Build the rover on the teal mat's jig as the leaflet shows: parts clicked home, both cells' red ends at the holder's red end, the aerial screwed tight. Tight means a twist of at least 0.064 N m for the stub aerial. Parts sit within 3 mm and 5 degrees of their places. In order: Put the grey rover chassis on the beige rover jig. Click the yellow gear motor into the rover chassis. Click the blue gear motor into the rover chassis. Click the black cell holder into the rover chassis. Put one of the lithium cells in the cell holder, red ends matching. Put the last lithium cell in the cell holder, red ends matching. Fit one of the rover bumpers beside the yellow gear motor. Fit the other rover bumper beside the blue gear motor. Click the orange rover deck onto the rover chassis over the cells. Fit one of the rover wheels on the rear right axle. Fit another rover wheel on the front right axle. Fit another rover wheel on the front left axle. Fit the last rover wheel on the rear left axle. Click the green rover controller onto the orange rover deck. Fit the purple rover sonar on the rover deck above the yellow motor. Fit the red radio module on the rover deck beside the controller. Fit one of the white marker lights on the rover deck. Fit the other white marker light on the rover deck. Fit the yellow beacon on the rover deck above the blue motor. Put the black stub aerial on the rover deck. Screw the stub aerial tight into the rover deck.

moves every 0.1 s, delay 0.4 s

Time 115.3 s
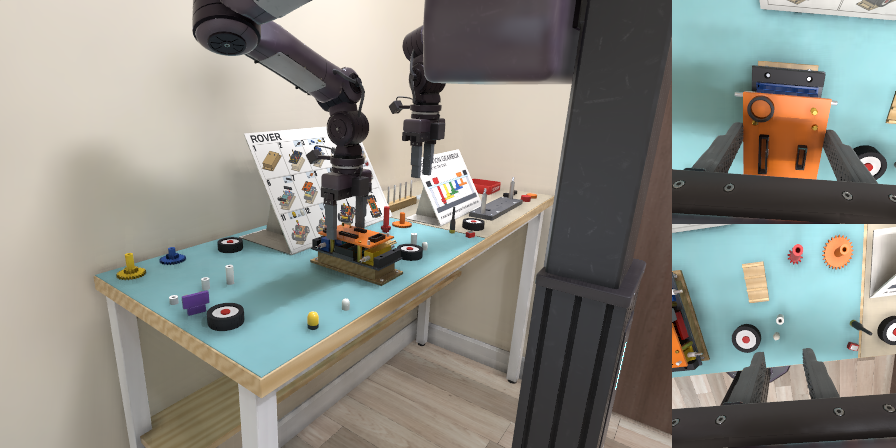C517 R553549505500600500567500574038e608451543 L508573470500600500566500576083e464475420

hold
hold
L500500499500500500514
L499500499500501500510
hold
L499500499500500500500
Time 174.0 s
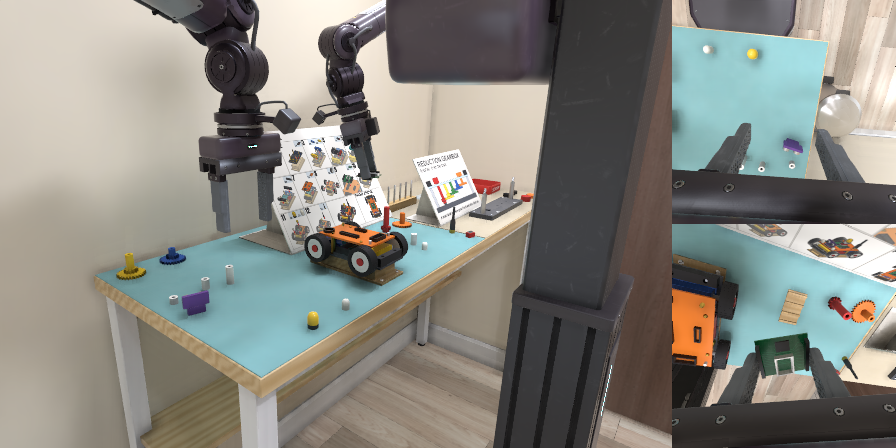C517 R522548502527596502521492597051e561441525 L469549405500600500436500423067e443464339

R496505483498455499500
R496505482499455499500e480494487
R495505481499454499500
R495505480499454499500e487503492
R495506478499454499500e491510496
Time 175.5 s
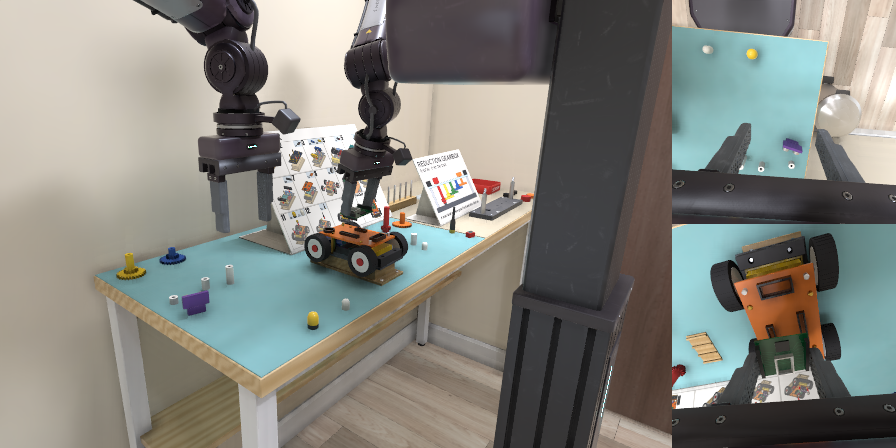C517 R513562468482597518430500429051e533441509 L469549404500600500436500423067e443463339

R502500500
R501502500499500501500
R501504500
R501505500498499501500
R502505500
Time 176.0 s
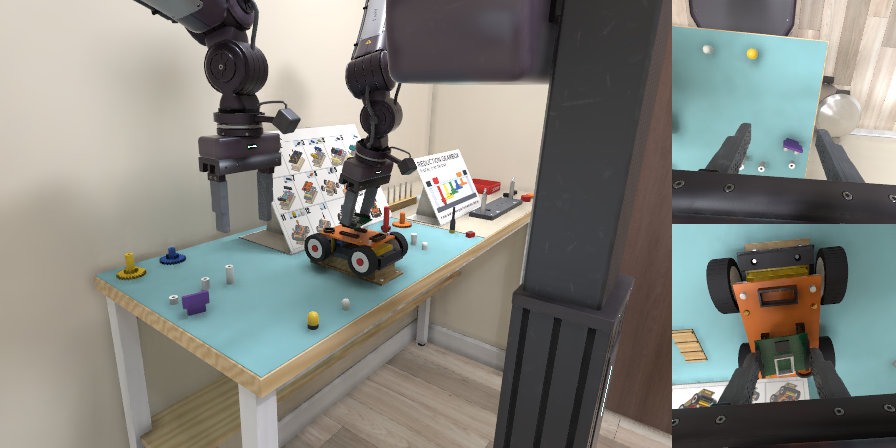C517 R512565467480597517436500423051e532444508 L469549405500600500436500423067e443463339

R502504500499500501500
R501504500
R501504500
R501506500
R501500500
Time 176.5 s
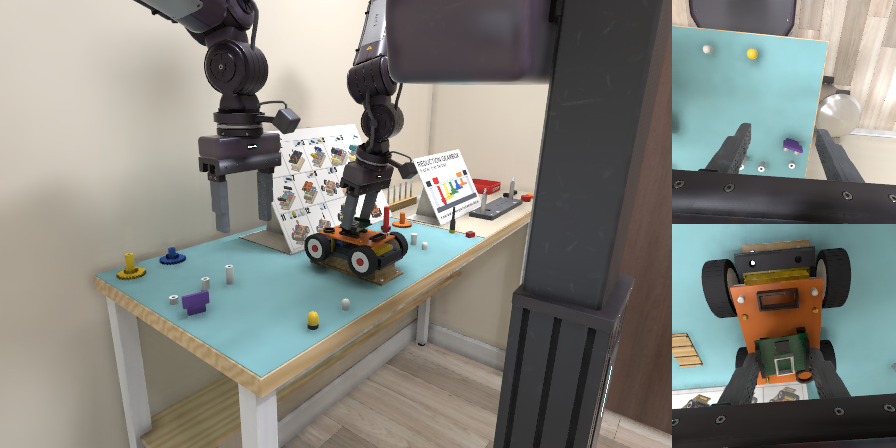C517 R512568467479597514437497423051e533445509 L469549405500600500436500423067e443463339

hold
hold
hold
hold
hold
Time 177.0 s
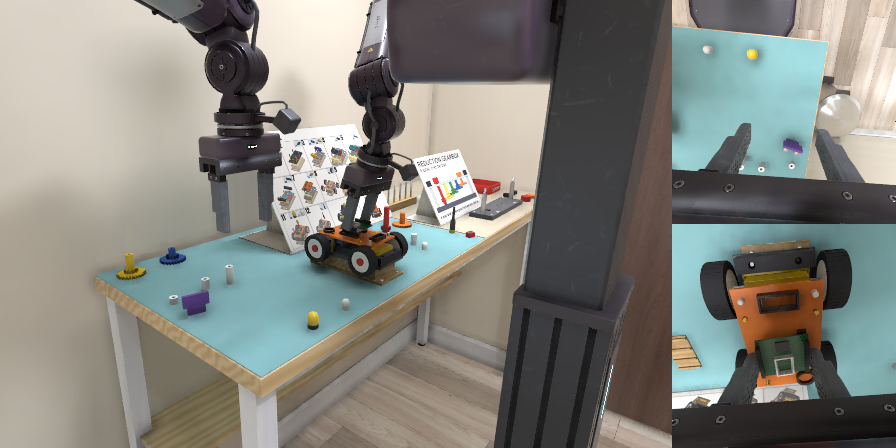C517 R512568467478597514436497423051e533446510 L469549405500600500436500423067e443463339

hold
R502498499
R502498499499501500500
R501501499
R501503500
R502504500
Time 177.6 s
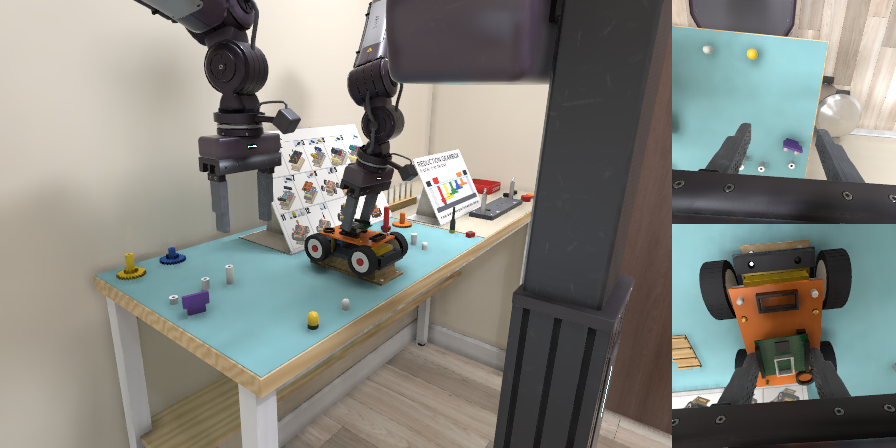C517 R512568467478597514436497423051e533446510 L469549404500600500436500423067e443463339

R502504500
R502504500
R502504499
R502503500
R501500500500500500500
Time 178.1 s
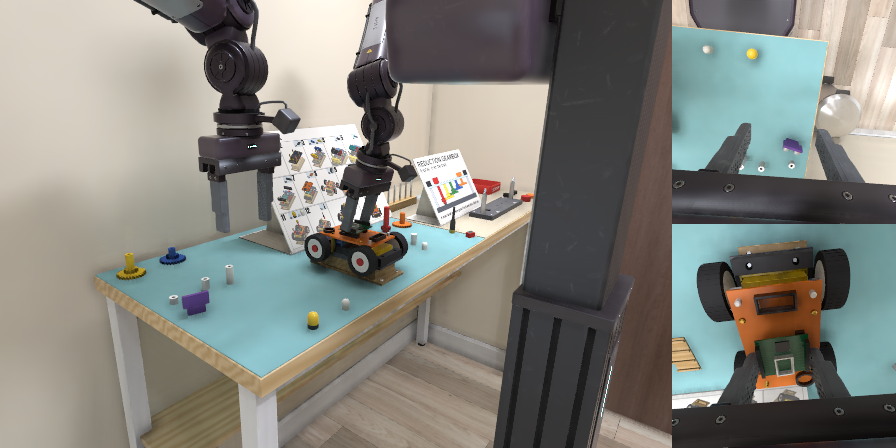C517 R512569467478597513436496424051e533447510 L469549405500600500436500423067e443463339

R502500500
hold
hold
hold
hold
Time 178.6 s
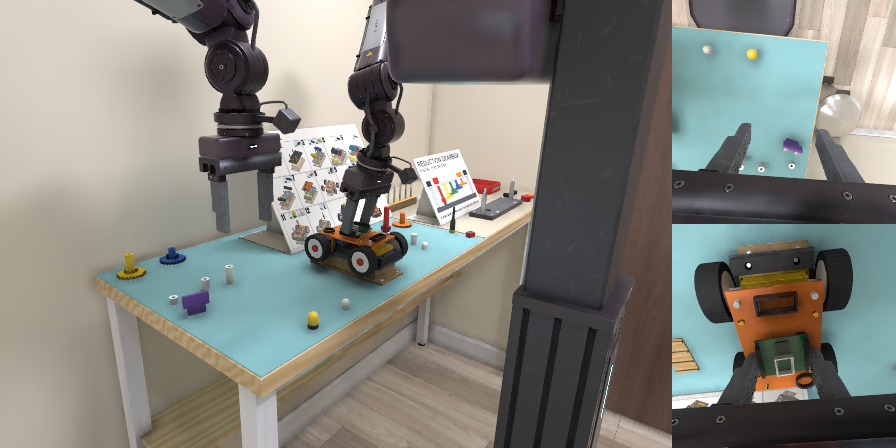C517 R512570467478597514436496423051e533447510 L469549404500600500436500423067e443463339

hold
R502501500
R502503500
R502504500
R502506500
R502508500
R502508499
R502508499
hold
R501500500500500500500
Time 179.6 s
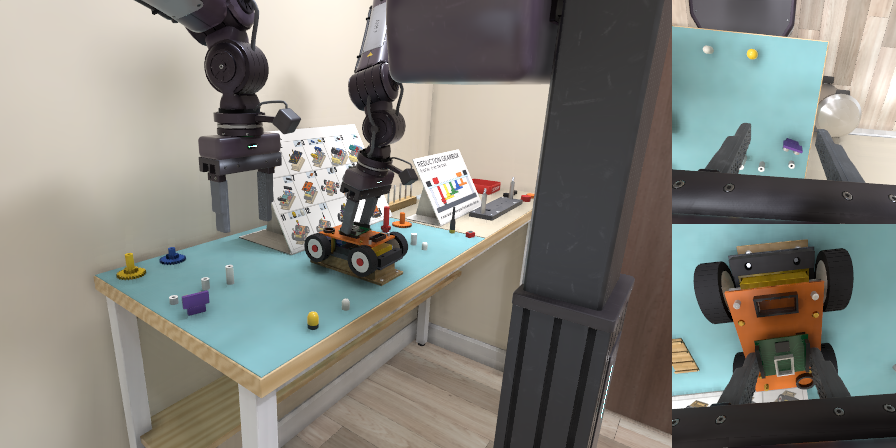C517 R512570467477596514436496423051e533448510 L469549404500600500436500423067e443463339

R501500500499500499500
hold
hold
hold
hold
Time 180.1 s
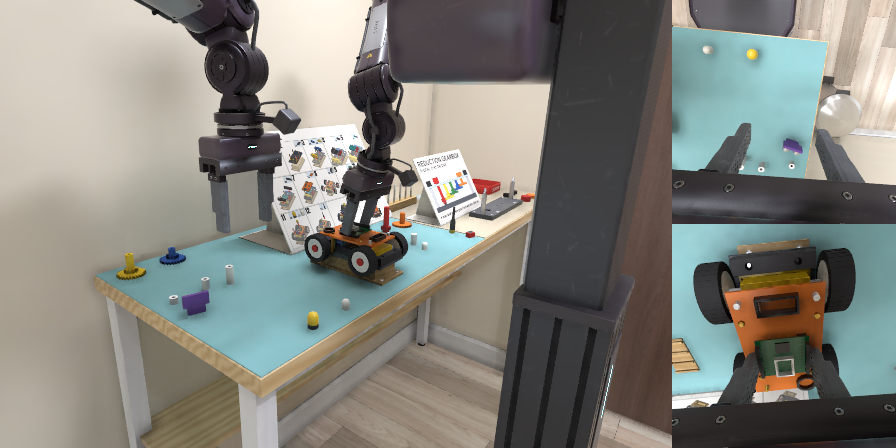C517 R512570467477596515436497423051e532448509 L469549404500600500436500423067e443464339

R502500500500500500514
R502500499499500500510
hold
hold
hold
R501499500500501500500
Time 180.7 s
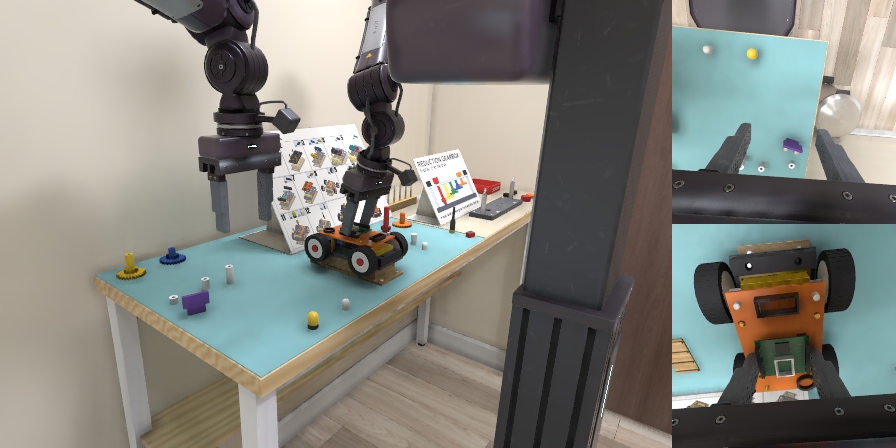C517 R512570467478596514436497423051e532448509 L469549405500600500436500423067e443463339

L501500500500500500491
R501495500 L498503502500501500500
R502487501 L492507504500502500500e498497504
R507479505499504499500 L485513507500504500500e497496507
R514474511498511497500 L479518510500507500500
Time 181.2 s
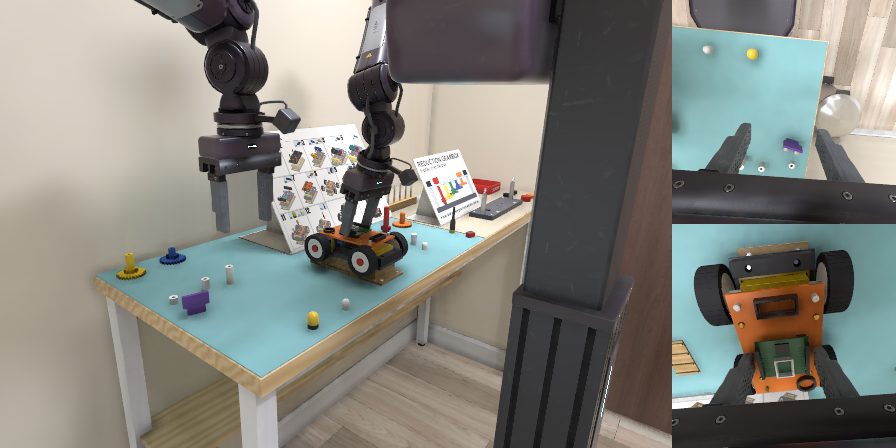C517 R512570467478597514435496424061e533448510 L469549404500600500436500423067e443463339

R524471520496520495500 L475523513500510500500
R533471529493528493500 L471527515500512501500
R538472532492532493500 L470529515500513501500
R538475531491532494500 L473528513500513500500
R534480527492528495500e574494519 L479527510501510500500
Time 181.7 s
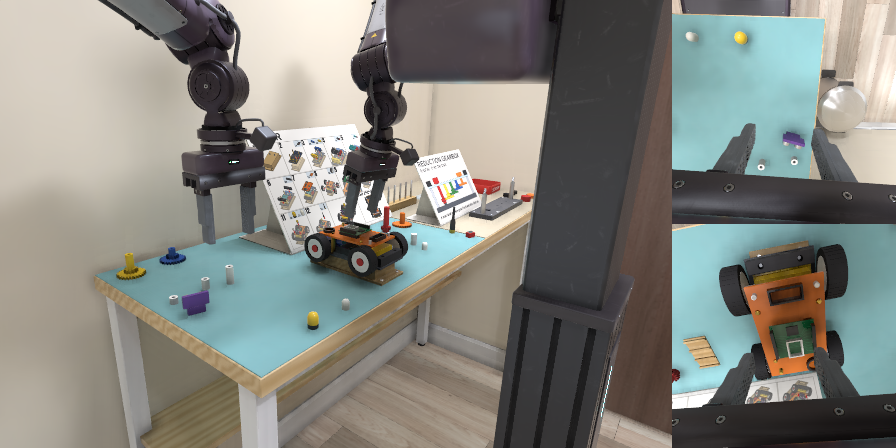C517 R517561470483598514427497432061e537441512 L460556408500600500429500429058e442463341

R529486523494521497500e572510514 L485525507501507501500
R522496517496513498500e556519509 L491521503500505501500
R513506510498508499500e530521505 L496516501500503500500
R506508505499504499500e510515502 L498510500
R501504501 L499504500
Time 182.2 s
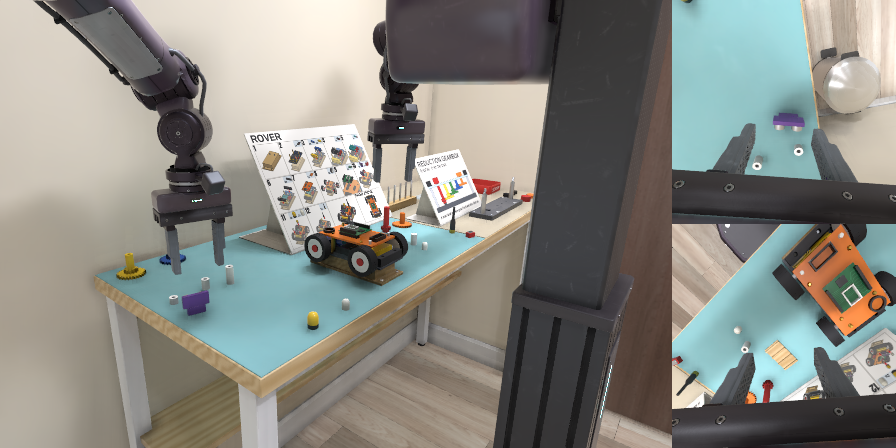C517 R535547486499600503402499481061e572431526 L446572415500600500416500446058e440468349

hold
hold
hold
hold
R501500500
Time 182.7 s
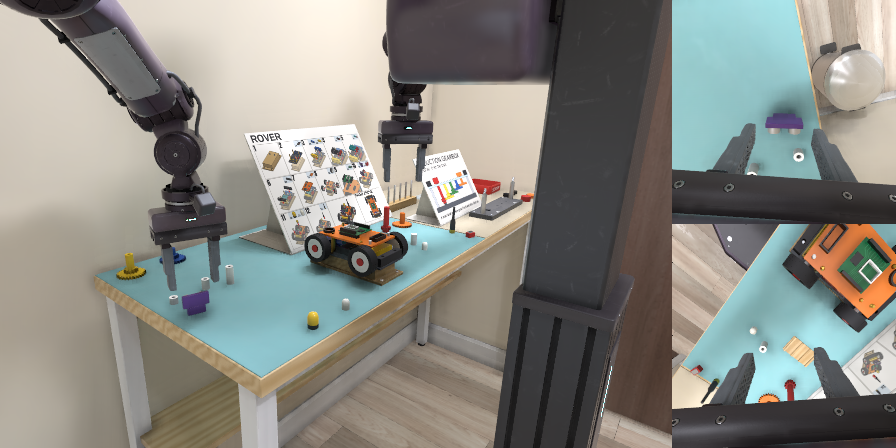C517 R540549491500600500400500491061e589439528 L444578416500600500414500449058e440472352

L502499500
R501500500
hold
hold
L501500499500500500495
L501504499500497500500
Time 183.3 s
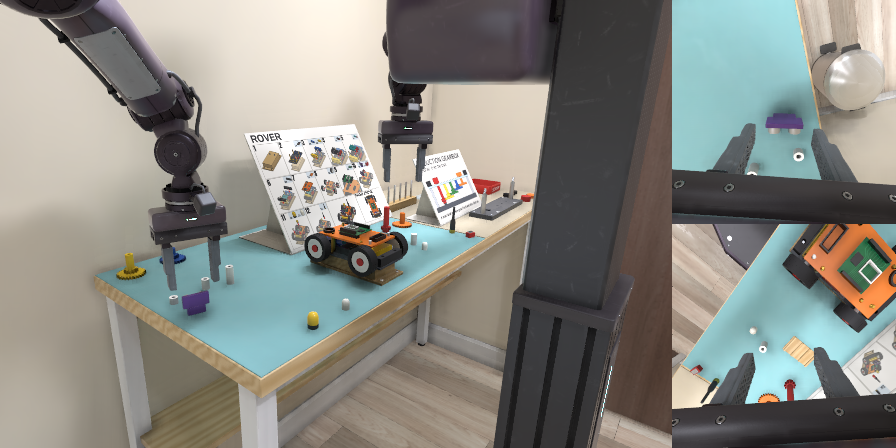C517 R540549491500600500400500491061e589439528 L444578416500600500414500449058e440471352

L500510499500494501500
L500517499500495501505
L500520499
L500514499
L501507500501500500479
hold
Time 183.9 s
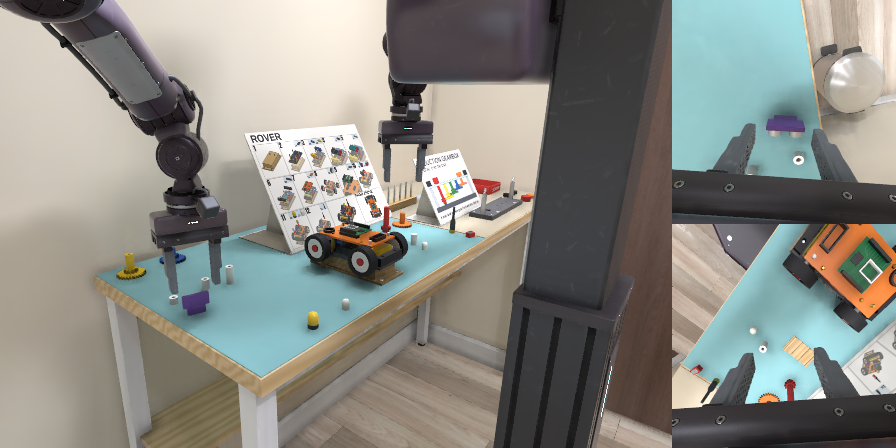C517 R540549491500600500400500491061e589439528 L444580416500600500416500445054e440473353

L501500499
hold
hold
hold
L500498500
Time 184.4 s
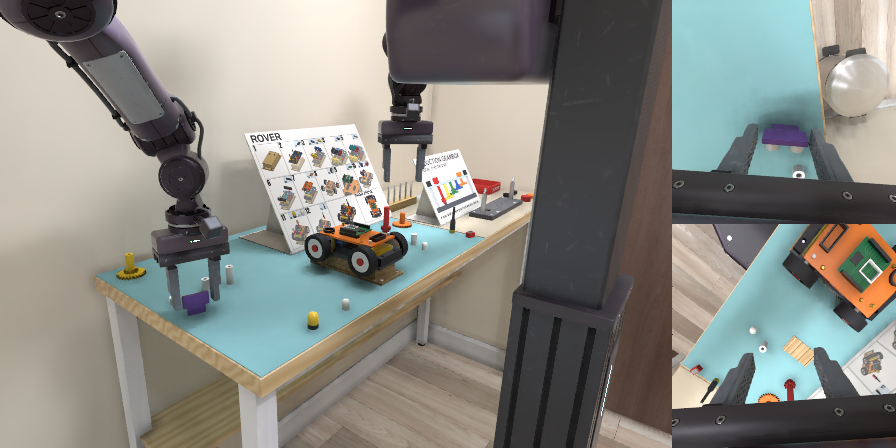C517 R540549491500600500400500491061e589439528 L444587416500600500417500444053e441476354

L500491500
L501482500500501500500
L502473500500505500500
L506466501500512500500
L516463506500524500500
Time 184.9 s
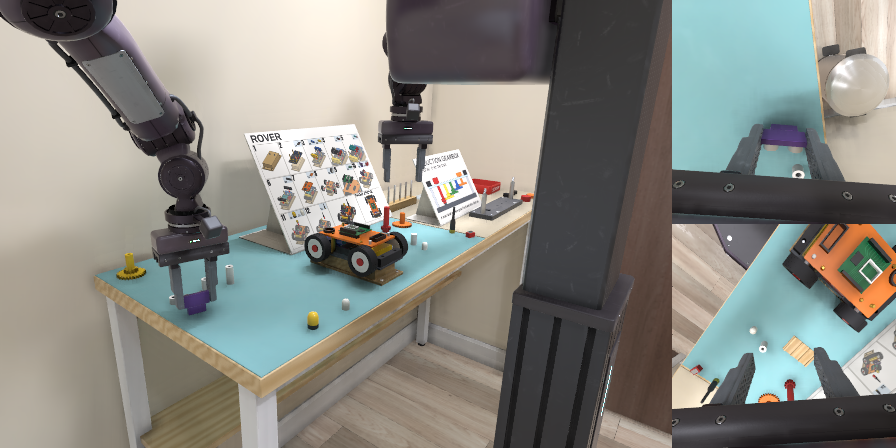C517 R540549491500600500400500491061e589439528 L444586416500600500417500444043e441476354

L527464510499536500500
L534471514499543500500e494490520
R501500500 L537479516499546500500e493491525
L537486515500547500500
L537489514500547500500
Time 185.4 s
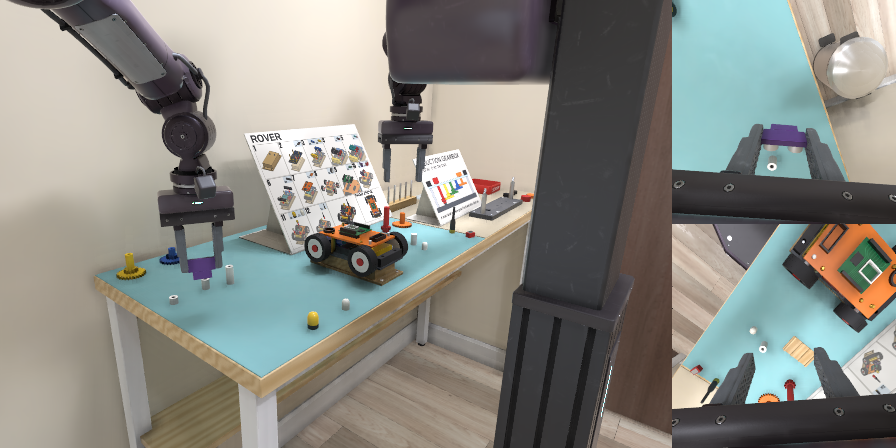C517 R540549491500600500400500491061e589439528 L449570418500600501405500469043e440470351

L536491514500547500500e497491536
L535492514500547500500e498488539
L535493514500547500500e501491539
L536493514500547500500e503485543
L536492515500547500500e507484546
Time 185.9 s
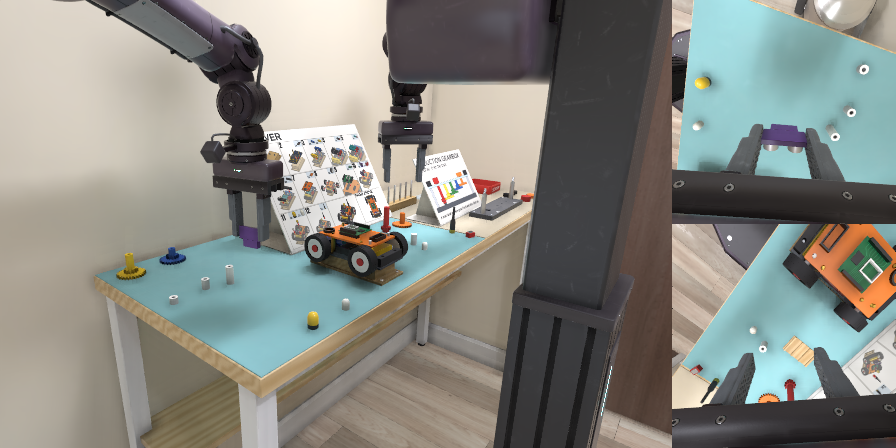C517 R540549491500600500400500491061e589439528 L468560427500600500416500554043e437466363

L537491515500547500500e510488544
L540491516500546499500
L541492516500544499500
L539496516500538500500
L534501513500529500500
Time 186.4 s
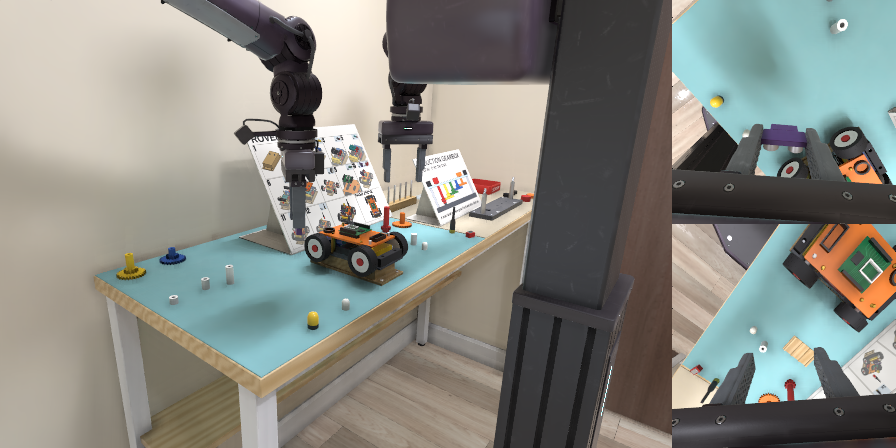C517 R540549491500600500400500491061e589439528 L488556435499600500491500600043e438459386

L523507508500519500500
L512510503501511500500
L504507500501505499500
hold
L500500499500500500500
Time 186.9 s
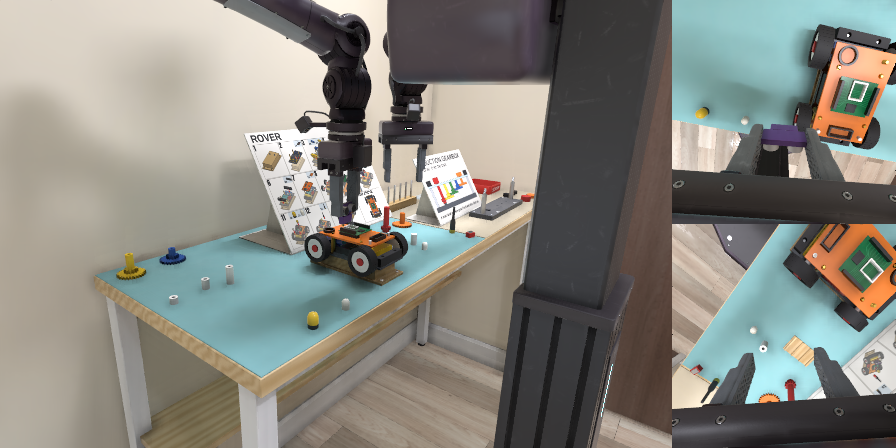C517 R540549491500600500400500491061e589439528 L509555444499600499560501580043e450458411

L501500499
hold
hold
hold
L499500497
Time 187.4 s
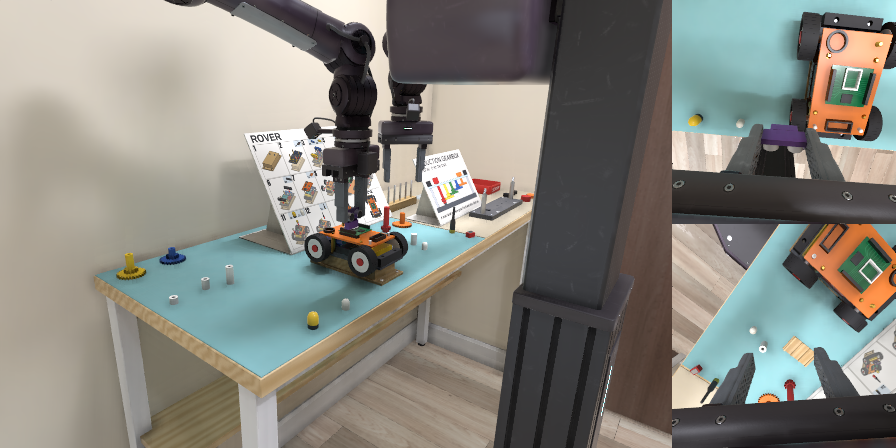C517 R540549491500600500400500491061e589439528 L510557444500600500563500577043e451459412

L498500497
hold
hold
hold
B500496500
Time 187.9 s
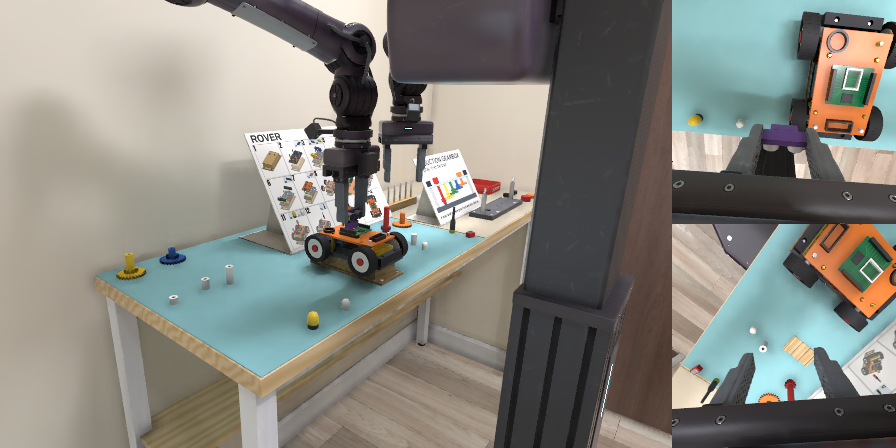C517 R540549491500600500400500491061e589439528 L510557444500600500563500577043e451459412

B499486500
B497473500
B496463500
B497461500
L504499502 B498468500
B498480500
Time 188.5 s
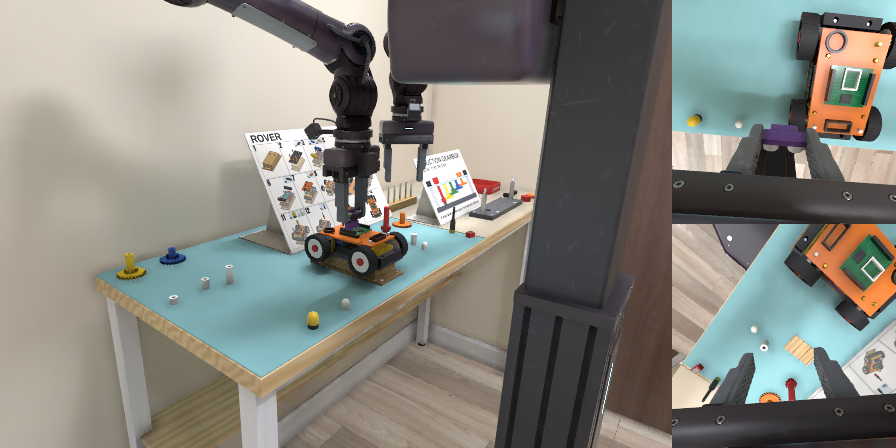C517 R541549492500600500400500491061e591439530 L510558445500600500563500577043e452459414

hold
hold
hold
hold
hold
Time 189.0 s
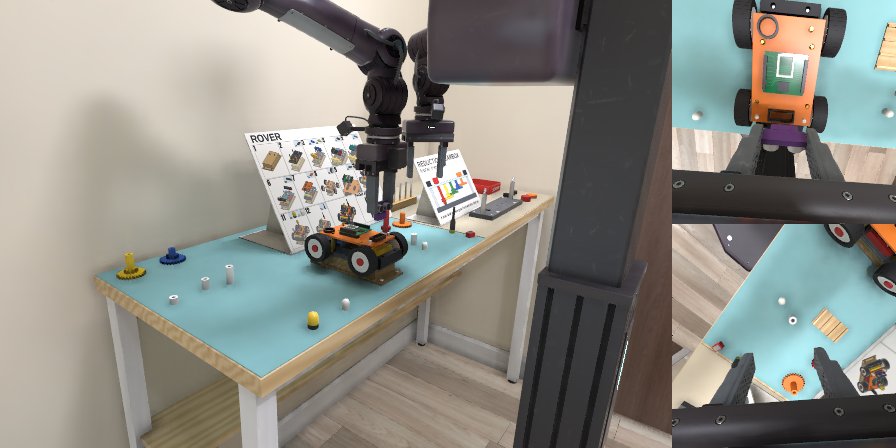C517 R556550507499600499400499492061e603439542 L525557460499600499563501577043e464459426

hold
hold
hold
hold
hold
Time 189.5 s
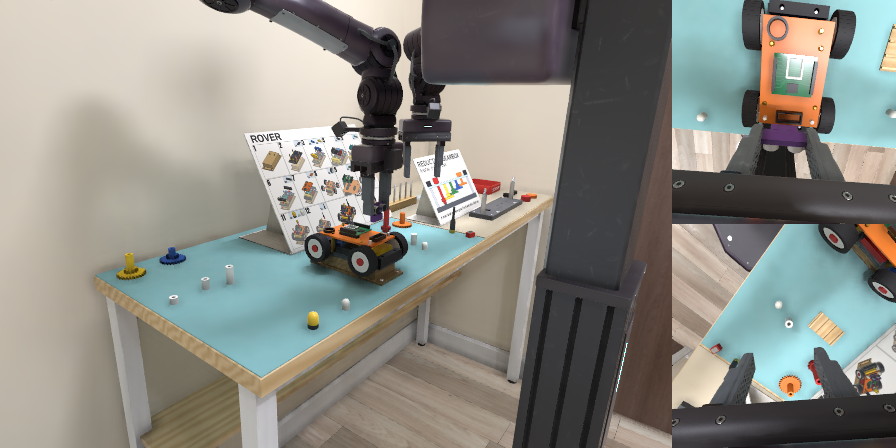C517 R553549504500600500400500491061e603439542 L523557457500600500563500578043e464459425

L501507499
L501514500
L501515499
L500512498
L499507498
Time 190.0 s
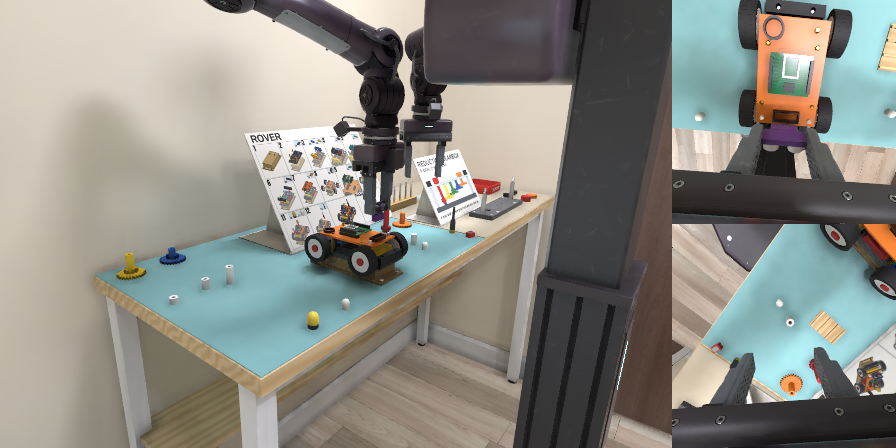C517 R554549504500600500400500491061e603439542 L523557458500600500563500577043e464459425

hold
hold
hold
hold
hold
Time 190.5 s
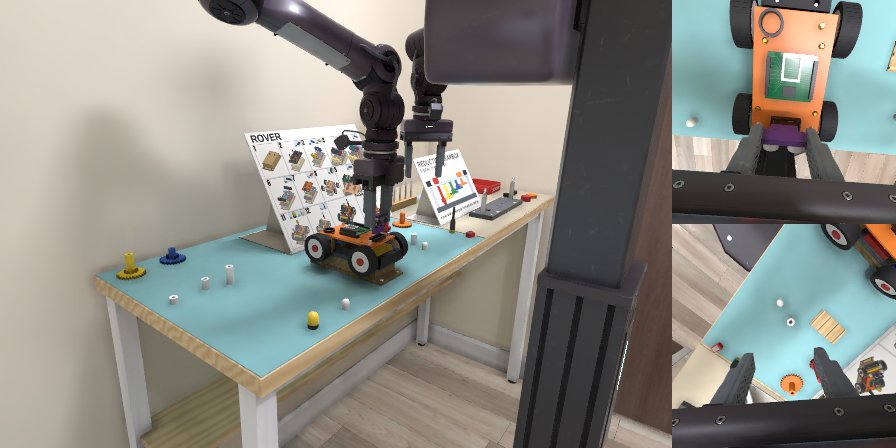C517 R554549505500600500400500491061e603439542 L523564458500600500563500577043e465463426

hold
L501499499
hold
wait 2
L500501499
L500503499501501500500
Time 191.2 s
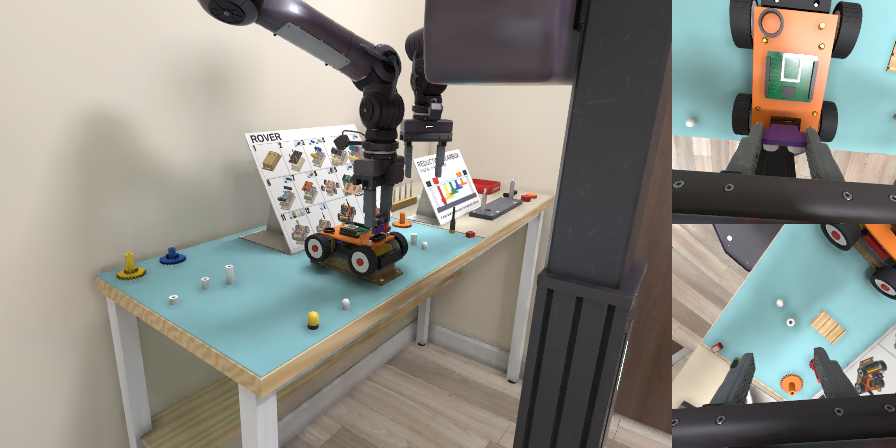C517 R554549505500600500400500491061e603439542 L523564458500600500563500577043e465463426

L501503499
L501503499
L500504499
L500504499
L500504499
L500504499
